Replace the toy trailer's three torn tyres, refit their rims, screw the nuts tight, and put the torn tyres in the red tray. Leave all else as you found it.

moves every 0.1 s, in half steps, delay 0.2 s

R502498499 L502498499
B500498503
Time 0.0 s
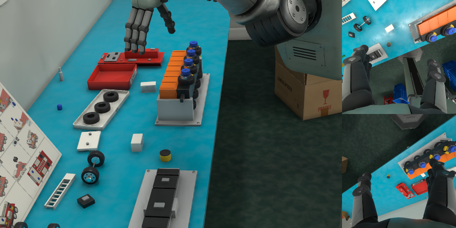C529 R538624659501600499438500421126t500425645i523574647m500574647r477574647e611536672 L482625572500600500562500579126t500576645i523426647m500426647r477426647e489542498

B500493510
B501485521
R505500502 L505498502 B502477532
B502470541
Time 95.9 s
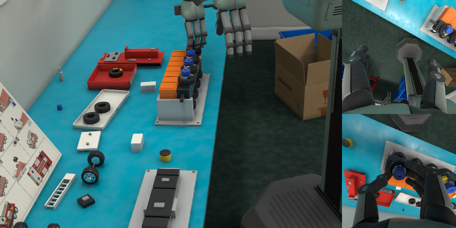C529 R508667663500600500546500411035t500474645i523523646m500526647r477523647e512565731 L530625560501600500476500597126t500576645i523426647m500426647r477426647e592542521

R502498499501392502500i500501500m500499500
R502498499501390502500e502488490
R502500499501390502500
R502498499500390500500
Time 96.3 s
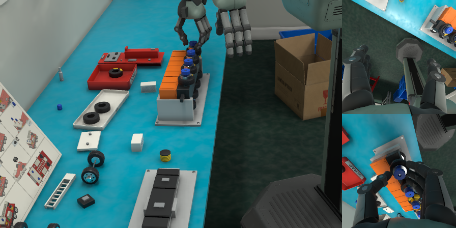C529 R508666663500600500596500473034t500474645i523524646m500525647r477524647e513563730 L530625560501600500476500597126t500576645i523426647m500426647r477426647e592542521

R503498501500390500500e503492492
R503498501501390502500
R503498501501390502500
R502498499500390500500e504488489
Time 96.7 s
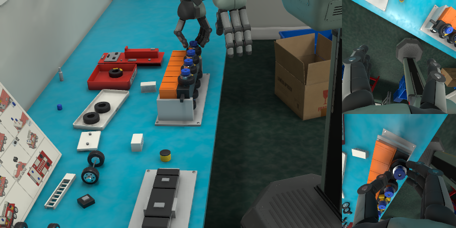C529 R508666663500600500585500553034t500474645i523524646m500525647r477524647e513561729 L530625560501600500476500597126t500576645i523426647m500426647r477426647e592542521

R502500499500390500500
R504498500501390502500
R505498502501390502500
R503498501500390500500e503490492
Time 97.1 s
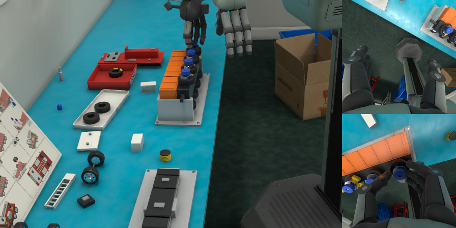C529 R508666663500600500518500598034t500474645i523524646m500525647r477524647e514559728 L530625560501600500476500597126t500576645i523426647m500426647r477426647e592542521

R503498501500392500500e497506499
R503498501500390500500
R504500503500392500500
R502498504501390502500t500502500i500499500m500498500r500498500
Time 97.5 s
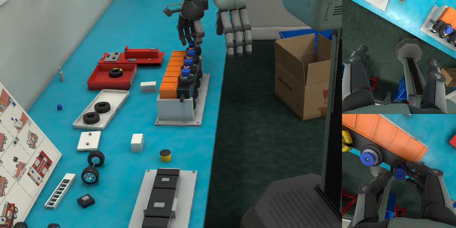C529 R508666663500600500440500580034t500474645i523524646m500525647r477524647e514559728 L530625560501600500476500597126t500576645i523426647m500426647r477426647e592542521

R504498503501390502500t500506500i500495500m500495500r500495500
R503498501501396502500m500495500r500495500
R501498502500438500500t500506500i500495500m500495500r500495500e502492495
R501500502500478500500t500502500i500499500m500499500r500499500
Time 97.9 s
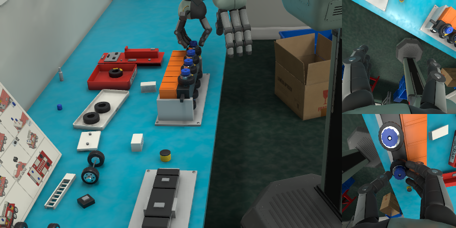C529 R509666663500600500401500511027t500477645i523521647m500522647r477521647e514558728 L530625560501600500476500597126t500576645i523426647m500426647r477426647e592542521

R503500501t500503498i500499499m500498499r500499499
Rt500508497i500498499m500496498r500497499
R503498501500508500500t500512495i500495498m500493497r500495498
R502498499500546500500m500492498
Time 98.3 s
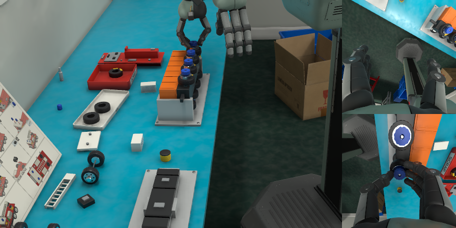C529 R509666663500600500400500502024t500480644i523519646m500522647r477518646e515557728 L530625560501600500476500597126t500576645i523426647m500426647r477426647e592541521

R502498499500588500500i500496499m500491498r500496499
R500498500500606500500t500509497m500490498e496510502
R498498501500608500500r500498500
R500498500498608501500i500499500e497508504
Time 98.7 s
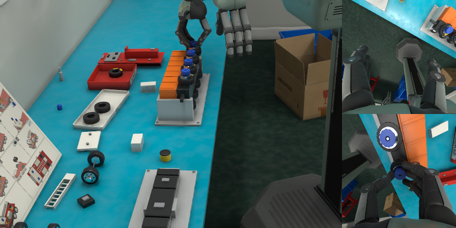C529 R509666663500600500415500553022t500482644i523514644m500522647r477513645e514559728 L530626560501600500476500597126t500576645i523426647m500426647r477426647e592542521

R500498500498612501500t500510497i500499500m500490497r500499500
R498498501499612498500r500499500
R499498503499610498500i500499500m500489497r500499500e495510504
R501500502498608501500t500511496i500499500r500499500
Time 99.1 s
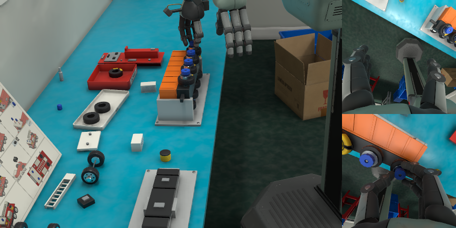C529 R508666663500600500482500598022t500482644i523513644m500521647r477512645e513561729 L530625560501600500476500597126t500576645i523426647m500426647r477426647e592542521

R501500502500608500500
R500498504500610500500e498506501
R502500504500610500500t500510496
R502498504498608501500t500509497
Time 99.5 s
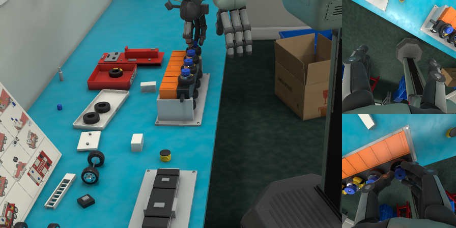C529 R508666663500600500560500580022t500482644i523512644m500522647r477511645e512563729 L530626560501600500476500597126t500576645i523426647m500426647r477426647e592541521

R502498504498608501500t500508497e498510505
R502500504500610500500m500490497r500501500
R504500503499610498500i500501500
R504500503497610499500i500501501m500491498e499510503
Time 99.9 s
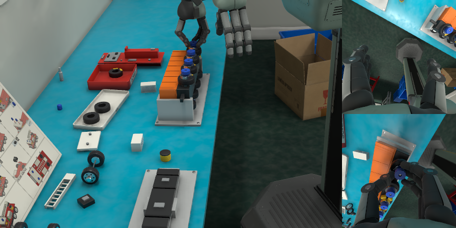C529 R508666663500600500599500510022t500482644i523512644m500522647r477511645e512565731 L530625560501600500476500597126t500576645i523426647m500426647r477426647e592542521

R504500503500610500500m500490498
R504498503500608500500
R503500501500608500500e496508502
R503500501498610501500
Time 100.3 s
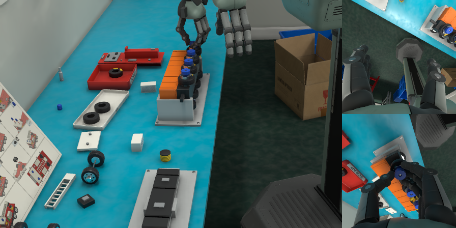C529 R508666664500600500575500434022t500482644i523513645m500522647r477512645e512567732 L530625560501600500476500597126t500576645i523426647m500426647r477426647e592542521

R504500500500610500500t500507498m500491498e496506497
R504500500500610500500m500491497
R504500498500608500500t500506498
R504500498500610500500i500501500m500492498r500501501e496506497
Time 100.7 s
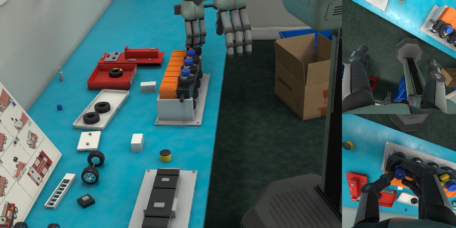C529 R508666664500600500502500400022t500482645i523513645m500522647r477512645e511569732 L530625560501600500476500597126t500576645i523426647m500426647r477426647e592542521

R502500499500610500500m500492498e503482492
R504500498500610500500e503480492
R504500498500602500500t500505499m500494499
R502500499500566500500t500502500m500498500
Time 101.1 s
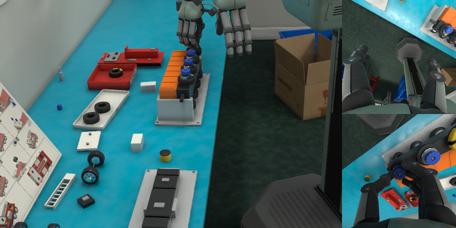C529 R509667664500600500428500431022t500481645i523514645m500521647r477513646e511567731 L530625560501600500476500597126t500576645i523426647m500426647r477426647e592541521

R501500502500516500500t500499500m500500499
R501500502500460500500m500501500r500501500
R501500502500414500500t500499500i500501500e502494499
R501498502501394502500t500499500i500502500m500501500r500502500
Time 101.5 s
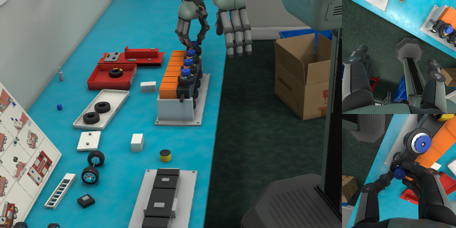C529 R509667664500600500418500443025t500480645i523514645m500522647r477513646e511568731 L530625560501600500476500597126t500576645i523426647m500426647r477426647e592542521

R501498502501392502500t500497500i500504500m500503500r500504500e503488496
R500498500500392500500t500494499i500507500m500506499r500508500
R500498500500392500500t500495500i500507501m500504500r500508501
R501498502500394500500i500506501m500501500r500507501e505488496
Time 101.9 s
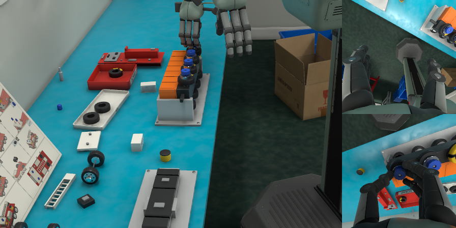C529 R508667664500600500484500401030t500477645i523518645m500525647r477517646e512566731 L530625560501600500476500597126t500576645i523426647m500426647r477426647e592541521

R501498502500394500500m500498500
R500498500501394502500t500499500m500497500
R500500500501392502500
R502500499500392500500i500501500e503488492
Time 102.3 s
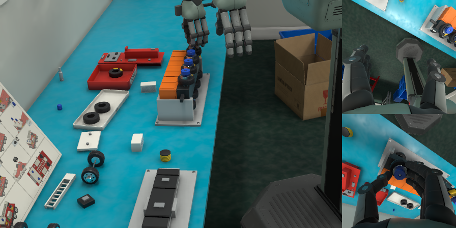C529 R508666664500600500560500420034t500474645i523523646m500526647r477524647e513564731 L530625560501600500476500597126t500576645i523426647m500426647r477426647e592542521

R502498499502394499500
R502496499501392502500
R502498499501394502500
R503500501500392500500e501492493
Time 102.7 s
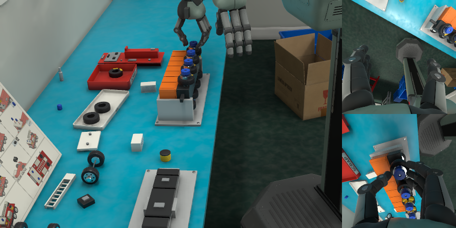C529 R508666663500600500599500489033t500474645i523524646m500524647r477524647e513562730 L530625560501600500476500597126t500576645i523426647m500426647r477426647e592542521

R502500499500392500500
R502498499500394500500
R502498499501394502500e503488492
R503498501501392502500
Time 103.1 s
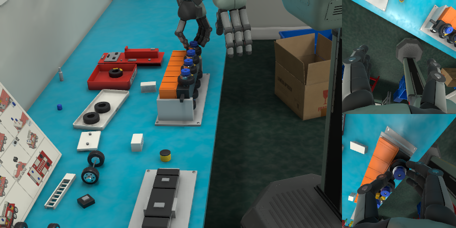C529 R508667663501600500577500564033t500474645i523524646m500524647r477524647e513560729 L530625560501600500476500597126t500576645i523426647m500426647r477426647e592541521

R504498500500392500500
R504498500500392500500e504490494
R503498501500392500500e498506501
R504498503500392500500
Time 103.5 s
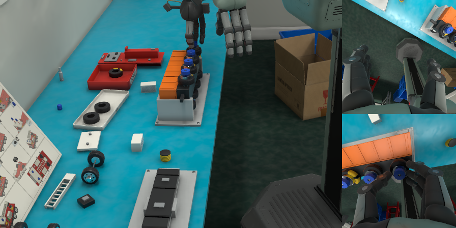C529 R508666663500600500506500600033t500474645i523524646m500524647r477524647e514558727 L530625560501600500476500597126t500576645i523426647m500426647r477426647e592541521

R504500503500392500500
R503498501501392502500
R503498501501400502500
R503498501500438500500
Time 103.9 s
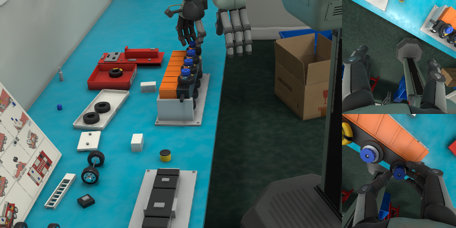C529 R508666663500600500432500573033t500474645i523524646m500524647r477524647e514559728 L530625560501600500476500597126t500576645i523426647m500426647r477426647e592542521

R503498501500480500500
hold
R501500502500500500500
hold
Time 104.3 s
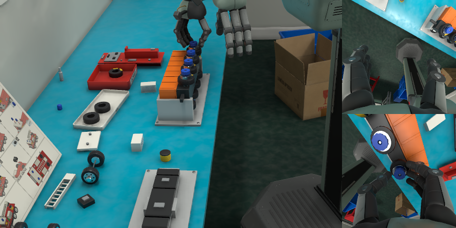C529 R509666663500600500414500552033t500474645i523524646m500524647r477524647e514558728 L530625560501600500476500597126t500576645i523426647m500426647r477426647e592542521

hold
R507498505
R510496511t500502500i500499500m500498500r500498500
Rt500506500i500495500m500494500r500495500
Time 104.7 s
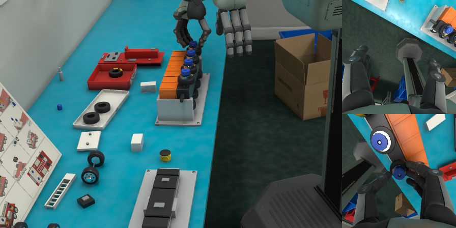C529 R509666663500600500414500552033t500474645i523524646m500524647r477524647e514558728 L530625560501600500476500597126t500576645i523426647m500426647r477426647e592542521

Rt500505500i500492500
R503500501t500505500i500496500m500494500r500495500
R503500501500504500500t500505500i500496500m500499500r500495500
R504500498500528500500t500505500i500496500r500495500
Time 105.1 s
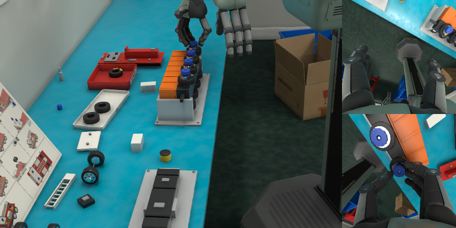C529 R509666664500600500414500552024t500479645i523519646m500520647r477519647e515558729 L530625560501600500476500597126t500576645i523426647m500426647r477426647e592542521

R505498497500552500500t500505498i500498499m500495498r500498499e497500495
R505498496500564500500t500513495i500494498m500490497r500494498
R502498495498566501500t500513494m500489497
R500498496498566501500t500514494i500494498m500488497r500495498
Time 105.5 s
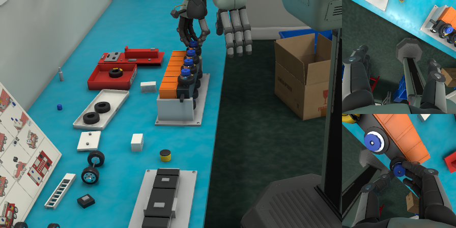C529 R510666664501600500436500576020t500483644i523516646m500520647r477515646e514559729 L530625560501600500476500597126t500576645i523426647m500426647r477426647e592542521

R501498497500564500500t500515493i500493497m500487495r500496498e497502495
R500498496500566500500t500516492i500492497m500486495r500496498
R498498496500566500500t500518491i500492497m500485494
R499498498498566501500t500520490i500491497m500483494r500497499
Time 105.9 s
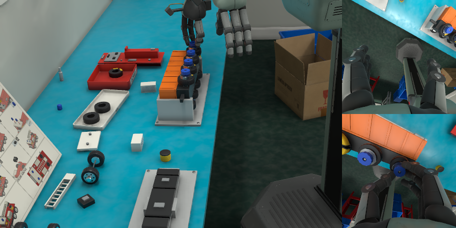C529 R510666663500600500480500598018t500484644i523515645m500520647r477509644e514560728 L530625560501600500476500597126t500576645i523426647m500426647r477426647e592542521

R497496499498566501500t500520490i500490497r500497499e499502498
R497496499500566500500t500522489i500488496m500481493r500496499
R497498499500566500500
R497498499498566501500
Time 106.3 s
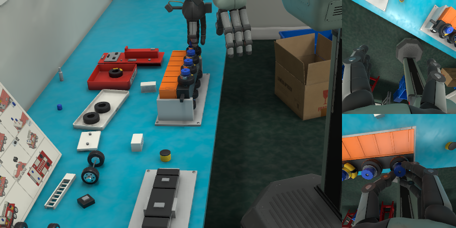C529 R510666662501600500529500596017t500485644i523514645m500520647r477506642e513561728 L530625560501600500476500597126t500576645i523426647m500426647r477426647e592541521

R496496500498566501500t500520490i500489496
R496496500498566501500t500517492i500491497m500483494r500502501e499502498
R496498502500566500500t500513495i500493498m500485495r500504502
R496498502500566500500t500514494m500484495r500503501
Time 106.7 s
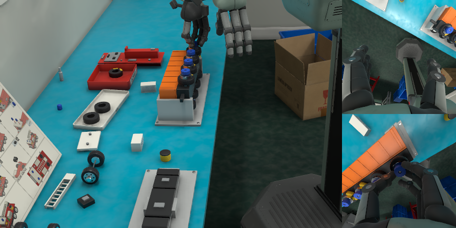C529 R509666661501600500571500570018t500485644i523514646m500520647r477504642e512562728 L530625560501600500476500597126t500576645i523426647m500426647r477426647e592541521

R496498502498566501500t500516493i500491497m500483494r500501500
R497498504499566503500t500517492
R497498504501566502500e498502501
R497498504500566500500t500516493i500492497
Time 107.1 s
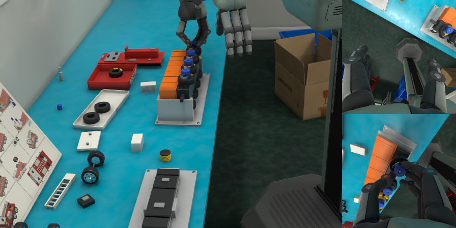C529 R508666661500600500596500528018t500484644i523514646m500520647r477506643e512564729 L530625560501600500476500597126t500576645i523426647m500426647r477426647e592541521

R498496505500566500500
R498496505498566501500e500504504
R501498506498566501500
R501498506500566500500
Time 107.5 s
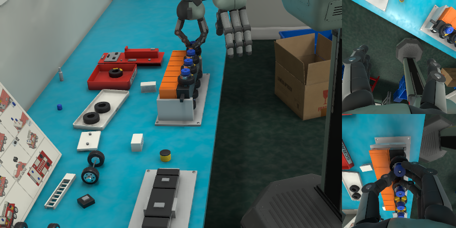C529 R507666661500600500598500479018t500484644i523514646m500520647r477506643e511565729 L529625560501600500476500597126t500576645i523426647m500426647r477426647e592541521

R501498506500566500500
R501498506500566500500e501502502
R501498506500566500500t500515494i500493498r500501501
R500498504500566500500
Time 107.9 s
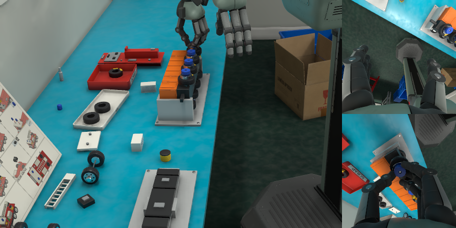C529 R507666662500600500576499435019t500485644i523513645m500521647r477506643e511566731 L530626560501600500476500597126t500576645i523426647m500426647r477426647e592541521

R502498504500568500500t500514494i500495498
R502498504501568502500i500496498
R502498504501562502500t500513495i500498499e500500500
R501498502500538500500r500501500
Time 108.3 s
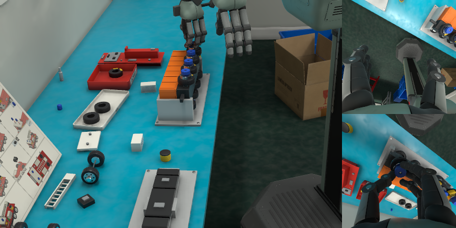C529 R507666663500600500535500406020t500485644i523511645m500522648r477507644e511568732 L530625560501600500476500597126t500576645i523426647m500426647r477426647e592541521

R500496500500516500500t500512495i500501500
Ri500502500
R502498499t500511495r500501500
hold
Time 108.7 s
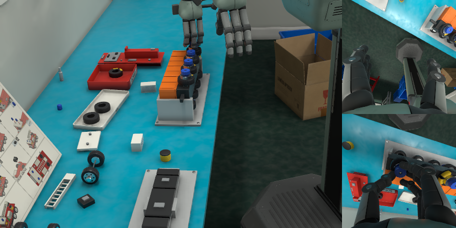C529 R507666664500600500519500402020t500485644i523510645m500522648r477508644e512568732 L530625560501600500476500597126t500576645i523426647m500426647r477426647e592542521

hold
R501498502500522500500
R501496502500542500500t500513495i500502501
R503496501500548500500
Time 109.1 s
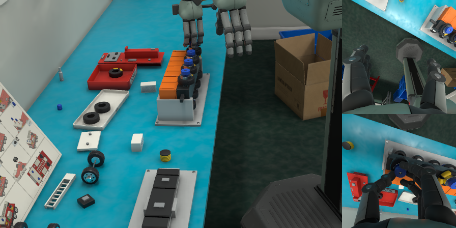C529 R507666664500600500513500401020t500484644i523510644m500522648r477509644e512568732 L530625560501600500476500597126t500576645i523426647m500426647r477426647e592542521

R501498502500546500500t500514494i500501501m500479492r500498500
R500498500500530500500
Rt500513495i500504502m500478492r500499500
R500498500501504502500t500512495i500506502m500480493
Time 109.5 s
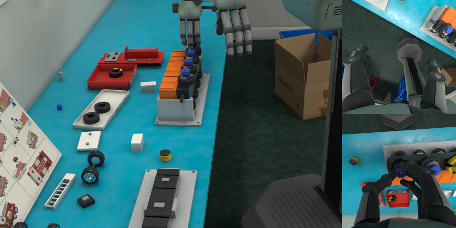C529 R507666664500600500484500401020t500485644i523507644m500523648r477507644e511569733 L530625560501600500476500597126t500576645i523426647m500426647r477426647e592542521

Rt500511496i500507502m500483495r500501500
R499498498500502500500t500510496
Rt500509496i500507502r500502500
Rt500507498i500505502m500486496
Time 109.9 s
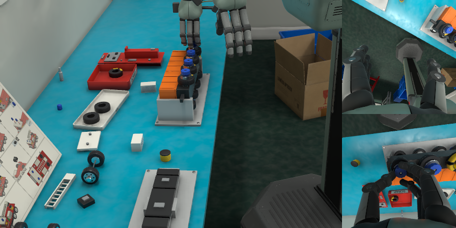C529 R507666664500600500483500401020t500485644i523508644m500523648r477508644e511569733 L530625560501600500476500597126t500576645i523426647m500426647r477426647e592542521

Rt500502499i500501501m500495499r500500501
Rt500499500i500501500m500501500r500499500
Rr500499500
Rm500501500r500501500
Rt500499500i500503501m500501500r500502500
R498494501t500497500i500506501m500503500r500504500
R498482501t500493500i500515502m500505499r500510501e506486499
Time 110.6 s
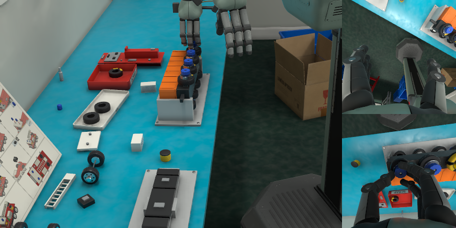C529 R507666664500600500483500402025t500482645i523507644m500525648r477509644e511569733 L530625560501600500476500597126t500576645i523426647m500426647r477426647e592542521

R498470496500498500500t500491500i500521502m500505499r500513502e508476498
R499462489500488500500t500493500i500520501m500502499r500512502e510464489
R500464478500474500500i500508500m500499499e510456475
R499476461501452502500i500500501m500497499e499464456
